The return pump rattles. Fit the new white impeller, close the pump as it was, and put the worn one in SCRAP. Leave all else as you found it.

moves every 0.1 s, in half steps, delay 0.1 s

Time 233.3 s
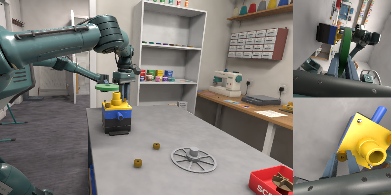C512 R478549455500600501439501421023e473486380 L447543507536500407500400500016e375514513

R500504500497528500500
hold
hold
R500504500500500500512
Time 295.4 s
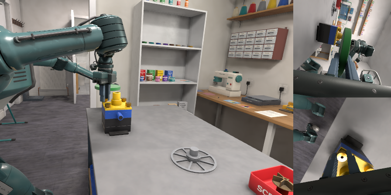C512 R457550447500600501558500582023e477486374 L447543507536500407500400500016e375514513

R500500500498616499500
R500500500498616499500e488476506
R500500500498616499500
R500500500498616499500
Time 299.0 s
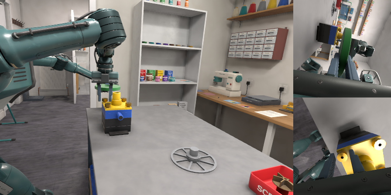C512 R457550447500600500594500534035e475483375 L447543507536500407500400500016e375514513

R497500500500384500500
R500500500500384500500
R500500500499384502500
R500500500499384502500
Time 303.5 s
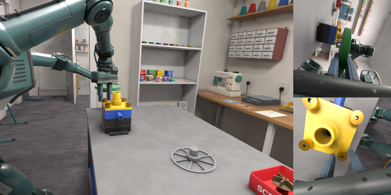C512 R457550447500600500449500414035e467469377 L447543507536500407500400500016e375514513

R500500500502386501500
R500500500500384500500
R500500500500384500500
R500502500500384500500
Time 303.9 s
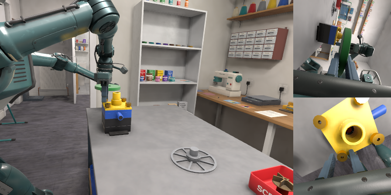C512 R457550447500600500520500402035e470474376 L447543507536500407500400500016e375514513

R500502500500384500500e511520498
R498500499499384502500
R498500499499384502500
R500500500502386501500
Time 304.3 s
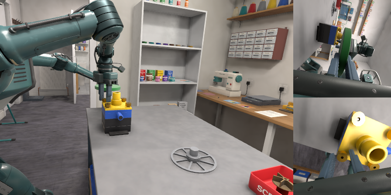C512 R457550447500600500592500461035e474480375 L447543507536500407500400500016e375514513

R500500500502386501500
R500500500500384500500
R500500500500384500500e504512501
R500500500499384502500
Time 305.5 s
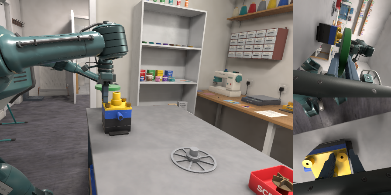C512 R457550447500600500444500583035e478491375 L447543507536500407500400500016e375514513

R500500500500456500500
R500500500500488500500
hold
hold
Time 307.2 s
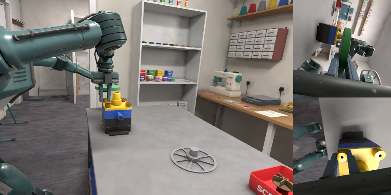C512 R457550447500600500591500542023e476484375 L447543507536500407500400500016e375514513

R500500500498620499500
R500500500498622499500e485470504
R500500500498622499500
R500500500498622499500
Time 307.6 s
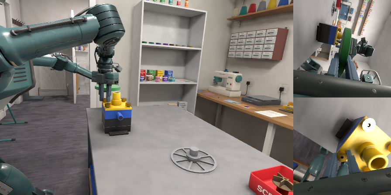C512 R457550447500600500589501455023e474479375 L447543507536500407500400500016e375514513

R500500500498620499500
R500500500498622499500
R500500500498622499500
R500500500497622498500
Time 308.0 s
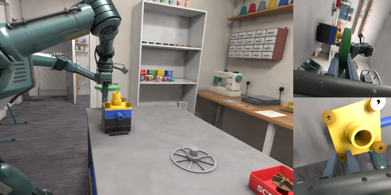C512 R457550447499600501521501402023e471474376 L447543507536500407500400500016e375514513

R500500500497594498500
R500500500498548499500
hold
hold
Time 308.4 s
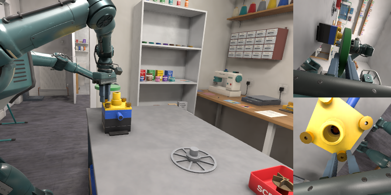C512 R457550447500600500458500409023e467470377 L447543507536500407500400500016e375514513

R500500500500502500512
hold
hold
hold
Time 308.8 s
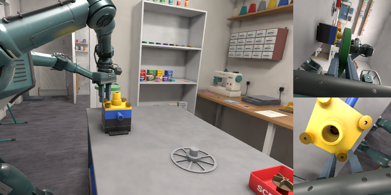C512 R457550447500600500457500410035e467470377 L447543507536500407500400500016e375514513

R500496500
R500478500
R500456500
R500434500
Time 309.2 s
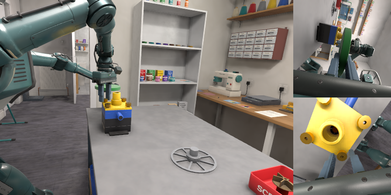C512 R457547447501600500457501410035e467468376 L447543507536500407500400500016e375514513

R505424496499496502514
R536434477499472502500
R568456452500444500500 L502500497
R588484437500432500500 L508494481
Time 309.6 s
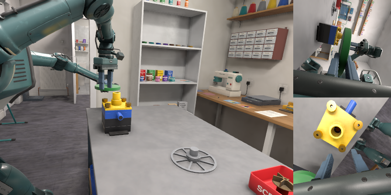C512 R462533444500600500470500405049e469465368 L447543508536500407500400500016e375514513

R595502435500430500500 L514484463e484476506
R595512435500428500500 L520476443e483466507
R593518434500428500500 L528472429
R595524435500428500500e530532440 L534466414
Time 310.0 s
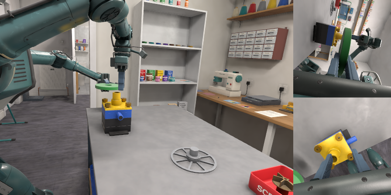C512 R482533430500600501522500402049e479472353 L450540498536500407500400500016e371508514

R595528435500430500500 L537464406
R592532435500430500500 L539466403
R592534435500428500500 L540472401
R593534438500428500500 L539478403
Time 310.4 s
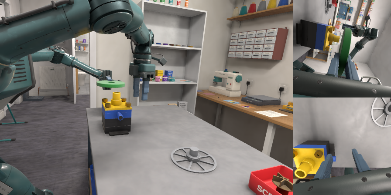C512 R503539416500600501568501427049e484480342 L459532478536500407500400500016e371503514

R591534437500428500500 L537484406
R591534437500428500500 L533490415
R591534437501430498500 L529498425e530496492
R589534440501432498500 L524510441e531498490
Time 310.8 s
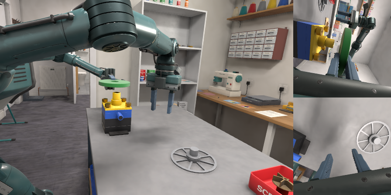C512 R523547402499600500596501471049e486488336 L466530458536500407500400500016e377502512

R584532444500434500500e504526501 L518522457
R573532451500440500500e504524508 L509530477
R563528459501448498500e506526509 L502528494
R546536466500458497500 L499526502
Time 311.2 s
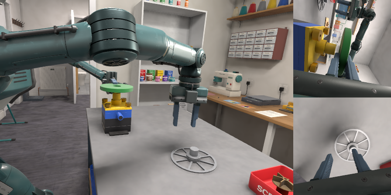C512 R540554390499600500599500516049e488494336 L469534450536500407500400500016e381504511

R533538477498466499500 L499518502
R517532490500478500500 L500510500
R507526497
R500514500
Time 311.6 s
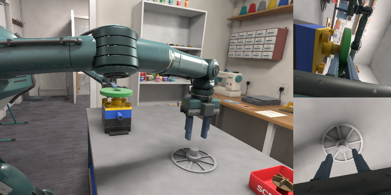C512 R546560386500600500593500536049e488498338 L469538450536500407500400500016e382505511

hold
hold
R500500500
R500504500
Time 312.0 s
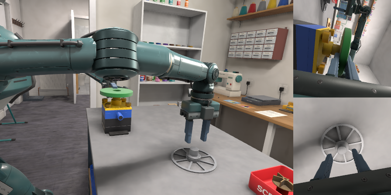C512 R546562386500600500593500536049e488499338 L469538450536500407500400500016e382505511

R500516500 L500508500
R500530500 L500516500
R501540498 L500520500
R500542500 L500518500
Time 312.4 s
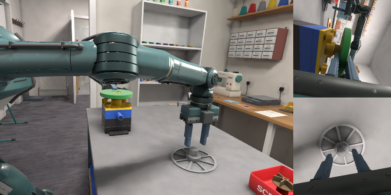C512 R546568386500600500593500536049e488502338 L469540450536500407500400500016e382507511

R498532499 L500516500
R500520500 L500514500
hold
R500504500
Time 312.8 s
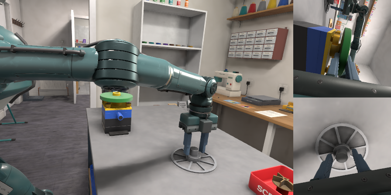C512 R546573386500600500593500536049e489504338 L469543450536500407500400500016e383508510

R500500500500500500460 L500500500500500500514
R500500500500500500460
R500500500500500500460
R500500500500500500463
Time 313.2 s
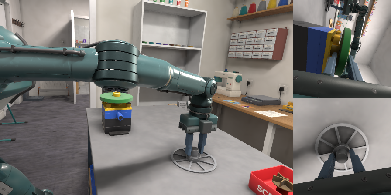C512 R546573386500600500593500536028e489504339 L469543450536500407500400500030e383508510

hold
hold
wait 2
R500492500 L488500531
R499480502 L475498563
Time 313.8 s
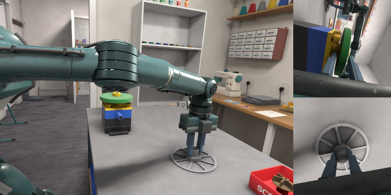C512 R546573386500600500593500536026e489504338 L469543451536500407500400500030e382508511

R488462511 L466490586
R471448521 L462480593
R451438534 L463472594
R435434547 L464470590
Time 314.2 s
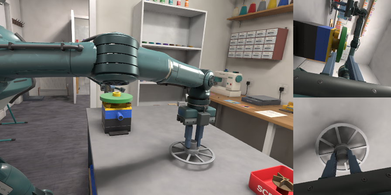C512 R542564389500600500593500536026e488498336 L462540470537500407500400500030e374507513

R425436557 L469474579
R421436560e493454510 L474478568
R421436560 L479482554
R420436558 L483486542
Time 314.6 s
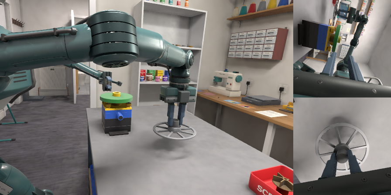C512 R526550401500600500593499536026e487488337 L455535486536500407500400500030e370505514

R420438558 L491492523
R420438561
R420442561
R417446562
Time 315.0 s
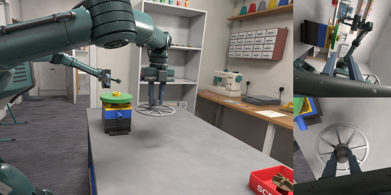C512 R510538412500600500593500536026e485483341 L453533490536500407500400500030e369505514

R413454564 L500500500
R412462565500500500500e478466555
R416470563
R421474560
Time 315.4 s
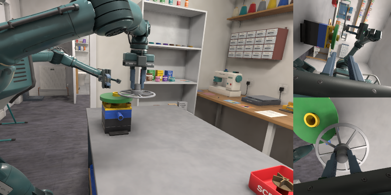C512 R492528426500600500593500536026e481476351 L454533490536500407500400500030e369505514

R430480554
R441486546500500500500
R452498537
R464512526
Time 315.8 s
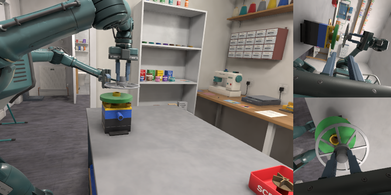C512 R476524437500600500593500536026e476472362 L454533490536500407500400500030e369505514

R480522515
R492522504
R500514500
hold
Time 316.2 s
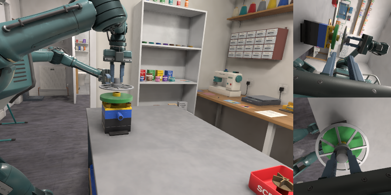C512 R471528441500600500593500536026e476474366 L454533490536500407500400500030e369505514

hold
hold
R498510499
R498522499
R500524500
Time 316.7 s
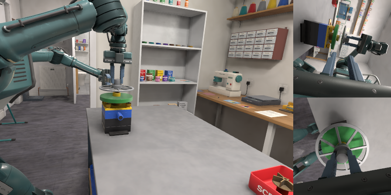C512 R471529441500600500593500536026e476475366 L454533490536500407500400500030e369505514

R500518500
R500512500
R500510500
hold
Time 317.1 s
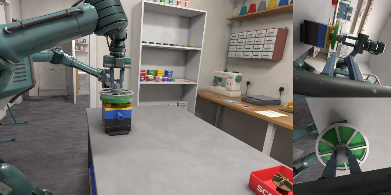C512 R471533441500600500593500536026e477476366 L454533490536500407500400500030e369505514

hold
hold
R500508500
R500518500
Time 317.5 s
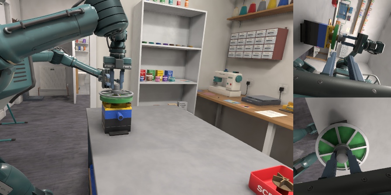C512 R471534441500600500593500536026e477476366 L454533490536500407500400500030e369505514

R501522498
R500524500
R500530500
R500536500
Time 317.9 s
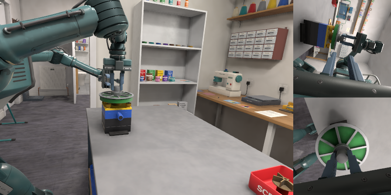C512 R471535441500600501593499536026e477477366 L453533490536500407500400500030e369505514

hold
hold
R500522500
R500512500e497496500
R500502500
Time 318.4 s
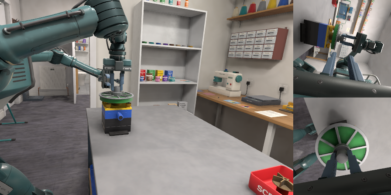C512 R471536441500600501593499536026e477476366 L453533490536500407500400500030e369506514

R499496502
R499494502
hold
hold
R499494502499500502523
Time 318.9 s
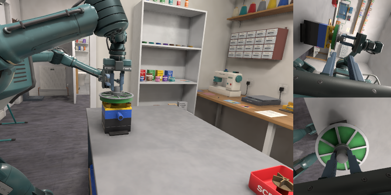C512 R471536441500600501593499536026e477476366 L454533490536500407500400500030e369505514

hold
hold
hold
hold
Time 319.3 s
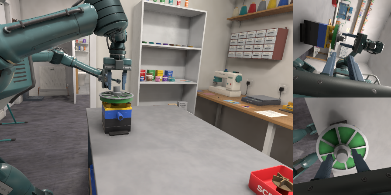C512 R471535441500600500593500536049e477476366 L454533490536500407500400500030e369505514

hold
R500490500 L499498504500500500540
R500468500 L496496512500500500540
R500448490500500500540 L493492517500500500540
R499438470500500500540 L493492517500500500540
